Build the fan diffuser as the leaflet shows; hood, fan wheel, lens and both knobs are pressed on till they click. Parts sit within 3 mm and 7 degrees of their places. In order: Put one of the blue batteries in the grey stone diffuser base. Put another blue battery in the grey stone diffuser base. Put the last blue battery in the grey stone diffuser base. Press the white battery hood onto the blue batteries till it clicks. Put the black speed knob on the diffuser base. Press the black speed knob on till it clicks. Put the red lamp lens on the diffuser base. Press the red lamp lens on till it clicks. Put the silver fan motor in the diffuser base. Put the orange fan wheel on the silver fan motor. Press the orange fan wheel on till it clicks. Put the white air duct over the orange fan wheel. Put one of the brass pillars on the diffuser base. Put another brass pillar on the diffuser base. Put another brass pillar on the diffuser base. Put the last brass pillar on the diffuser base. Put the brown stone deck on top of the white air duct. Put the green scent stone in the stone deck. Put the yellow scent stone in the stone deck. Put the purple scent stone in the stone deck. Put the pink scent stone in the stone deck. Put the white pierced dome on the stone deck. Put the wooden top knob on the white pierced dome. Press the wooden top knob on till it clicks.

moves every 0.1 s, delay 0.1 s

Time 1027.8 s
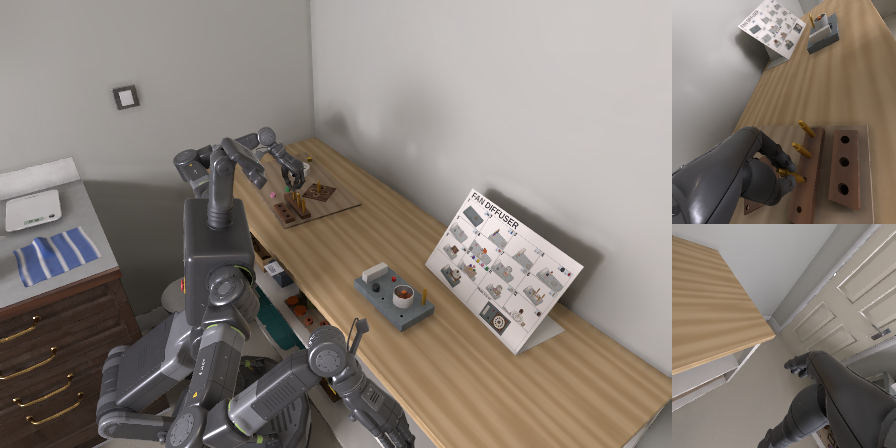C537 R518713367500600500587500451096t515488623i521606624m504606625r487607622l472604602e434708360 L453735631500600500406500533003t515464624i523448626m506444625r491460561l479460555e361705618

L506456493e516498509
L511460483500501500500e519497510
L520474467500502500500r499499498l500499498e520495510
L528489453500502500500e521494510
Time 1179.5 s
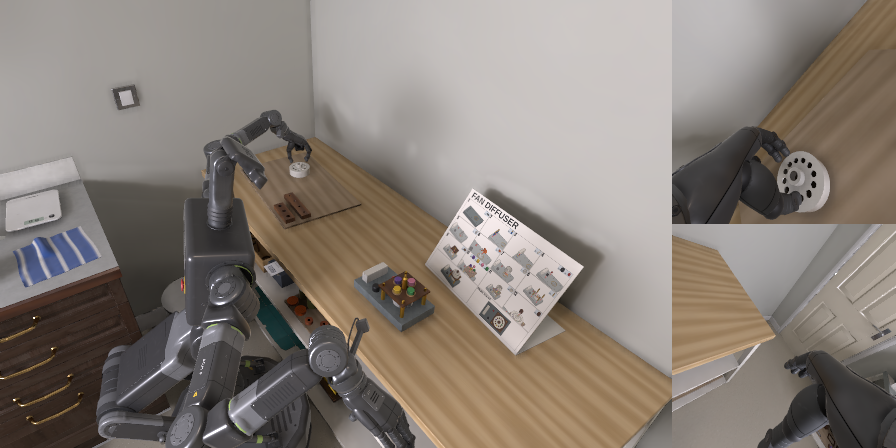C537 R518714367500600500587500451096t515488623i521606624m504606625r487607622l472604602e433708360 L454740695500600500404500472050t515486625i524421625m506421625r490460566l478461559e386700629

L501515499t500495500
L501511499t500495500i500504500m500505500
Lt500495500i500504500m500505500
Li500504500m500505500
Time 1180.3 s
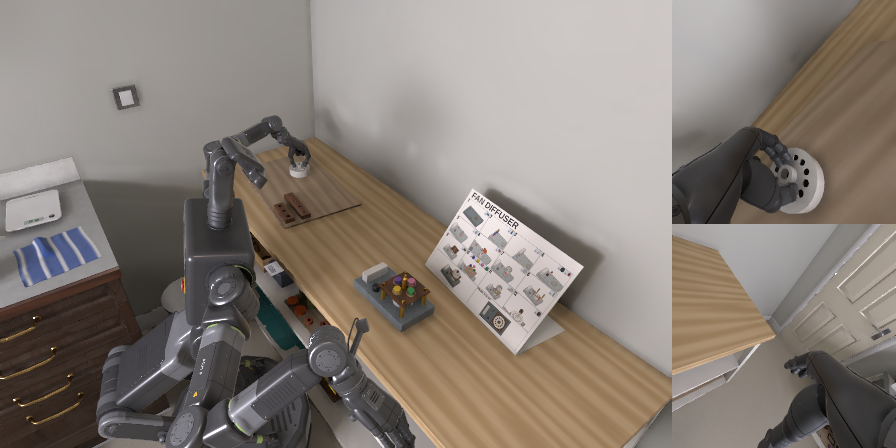C537 R518714367500600500587500451096t515488623i521606624m504606625r487607622l472604602e433708360 L454746695500600500404500472026t515474624i523432625m507434625r490460566l478461559e385701629

Li500504500m500505500
L500500500t500502500i500504500m500501500
Li500504501
Li500504500
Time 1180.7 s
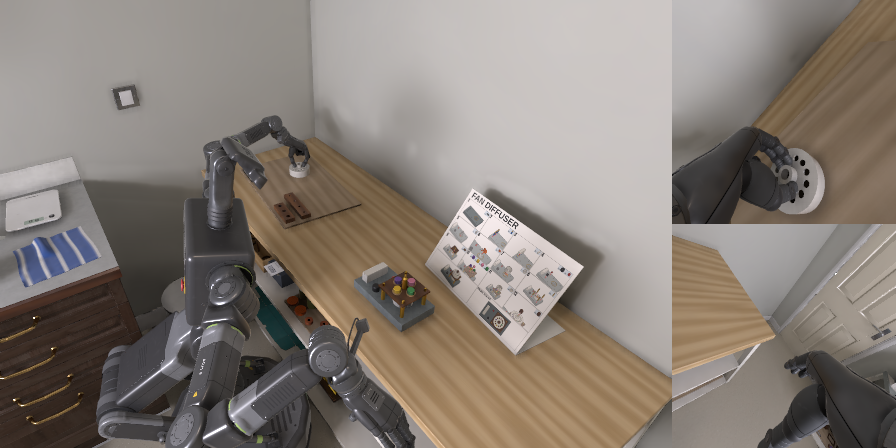C537 R518714367500600500587500451096t515488623i521606624m504606625r487607622l472604602e433708360 L454746695500600500404500472022t515473625i523436625m507436626r490460566l478461559e385701629

L501499500i500505500
L501497500i500506500
L501494499
L501490497t500497500i500501500m500502500
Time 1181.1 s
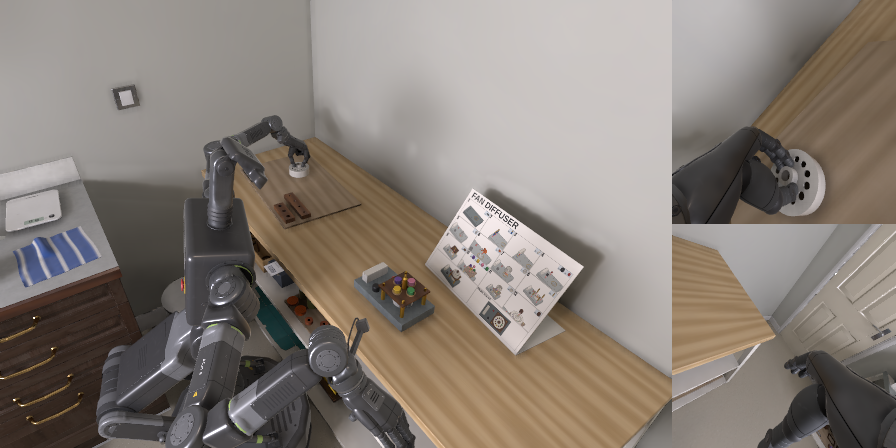C537 R518714367500600500587500451096t515488623i521606624m504606625r487607622l472604602e433708360 L454745695500600500404500472021t515475624i524441626m507436625r490460566l478461559e385701629

L506484486500503500500t501492499i500501499m499504499r500500498l501499499
L512480473500507500500i500502499m499505499r500500497l501500497
L519482457500510500500t500492498i499504498m500505498l501500497
L523487447500512500500t499501501i500502500m500501500r500500502l500500501
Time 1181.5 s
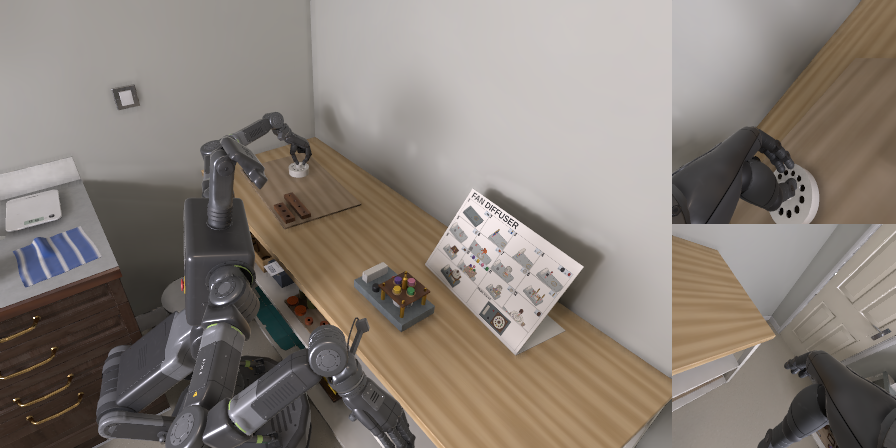C537 R518713367500600500587500451096t515488623i521606624m504606625r487607622l472604602e433708360 L457739687500600500402500478011t516468623i524444625m506441625r490460564l479461557e383700628

L526489442499513500500t499499501i500503501m500503501l500500503
L526490442499513500500
L520493455499511500500t500496500i500504500m500504500l500500501
L510497478t500495500m500505500
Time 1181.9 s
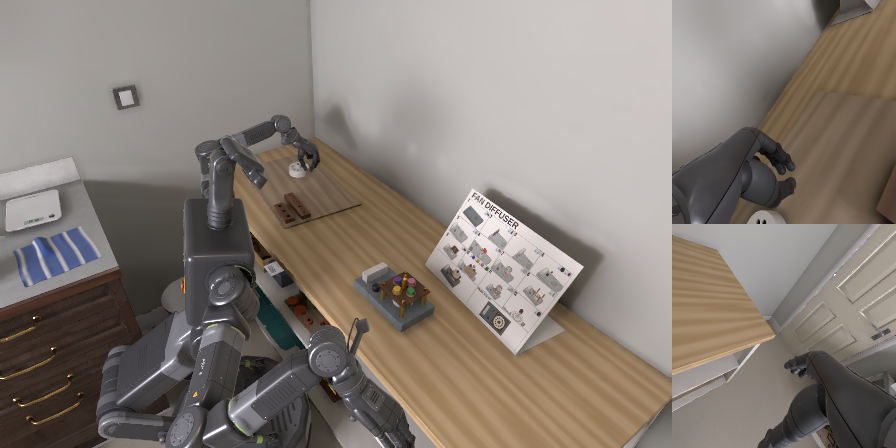C537 R518714367500600500587500451096t515488623i521606624m504606625r487607622l472604602e433708360 L468734664500600501400500496007t515467624i524447626m506444625r490460566l479461560e379700627

Lm500505500
L500500501t500496500i500501500
Lt500496500
L500499500t500499500i500496500m500496500
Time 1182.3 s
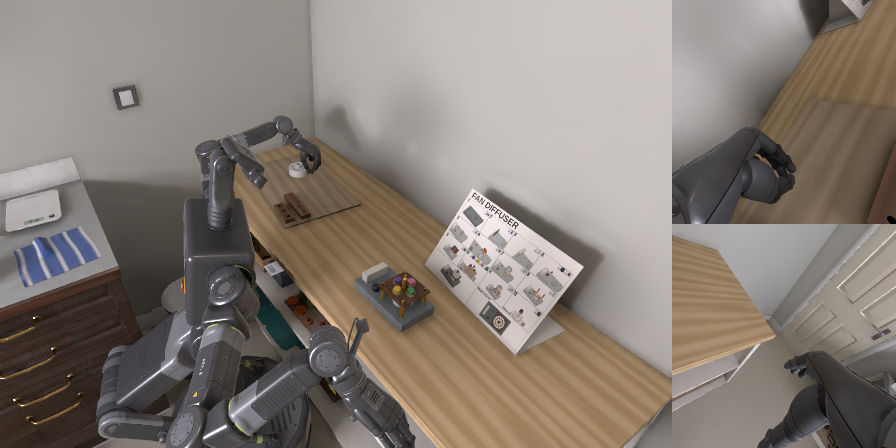C537 R518714367500600500587500451096t515488623i521606624m504606625r487607622l472604602e433708360 L469734661500600500400500499000t515462624i524449626m506449625r490460566l479461560e379700627

L498491505t500506500i500488500m500490500
L495481513500499500500t500513500i501482501m500484500
L488487527t500517500i500482500m500482500
L482501540500498500500t500519500i500483500m500482500
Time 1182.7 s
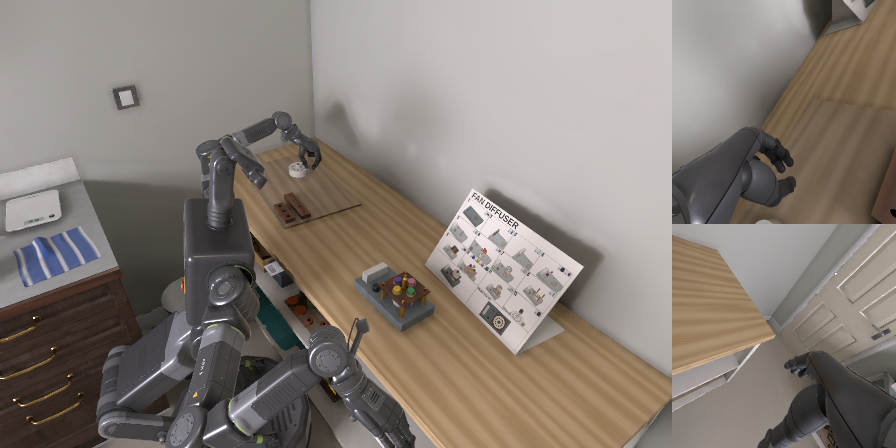C537 R518714367500600500587500451096t515488623i521606624m504606625r487607622l472604602e433708360 L468730664500600500400500498017t515469624i524436626m506437625r490460566l479461560e380700627

L478510548500497500500t500514500i500488499m500487500
L478512548500497500500
L479511547501497501500
L480510544501498501500
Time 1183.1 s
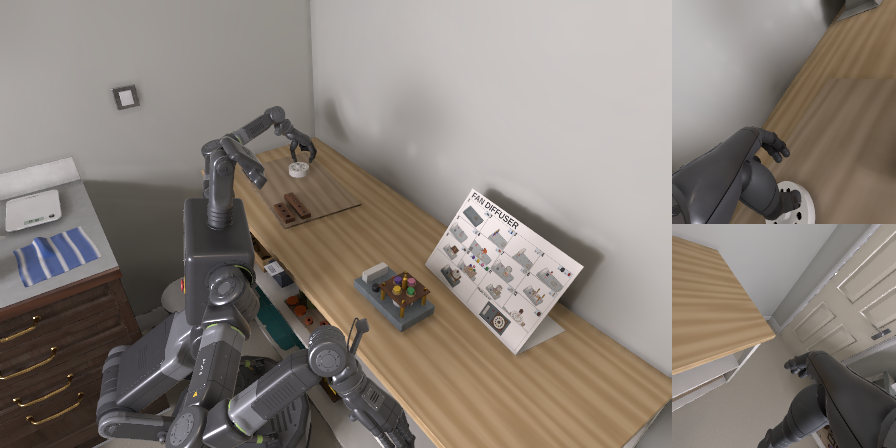C537 R518713367500600500587500451096t515488623i521606624m504606625r487607622l472604602e433708360 L458734684500600499400500494048t515485624i524422625m506421625r490460566l479461560e384700628

L485513532501498500500
L492515517
L497511507
hold
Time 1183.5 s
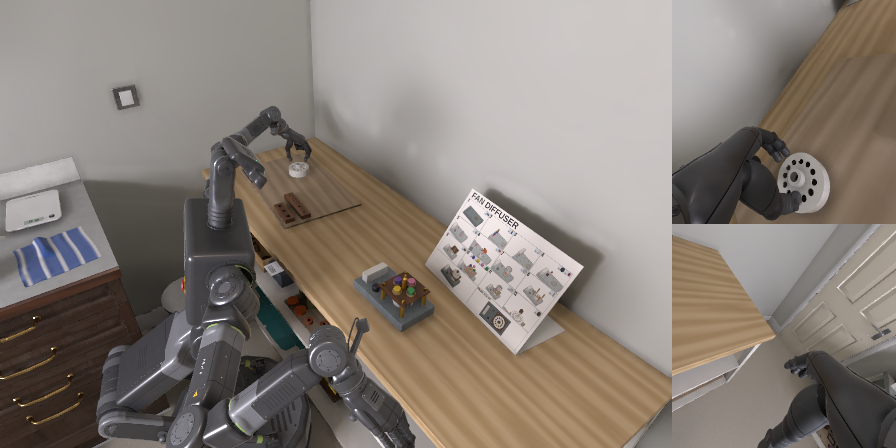C537 R518713367500600500587500451096t515488623i521606624m504606625r487607622l472604602e433708360 L453740696500600500400500492049t515486624i524421625m506421625r490460566l479461560e393701630

hold
L500499499
hold
hold
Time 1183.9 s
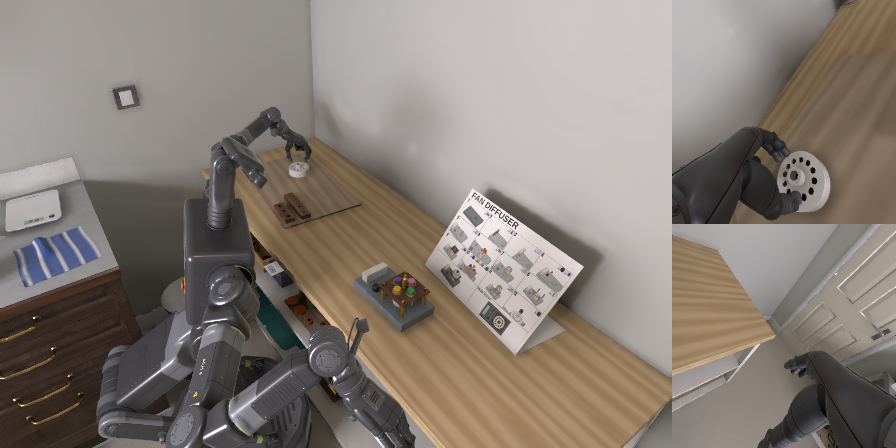C537 R518714367500600500587500451096t515488623i521606624m504606625r487607622l472604602e433708360 L453740696500600500400500492049t515486624i524421625m506421625r490460566l479461560e393701630

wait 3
L500507500t500495500i500504500m500504500
L500514500t500494500i500505500m500505500
L501515500m500505500
L501511500t500496500i500505500m500505500
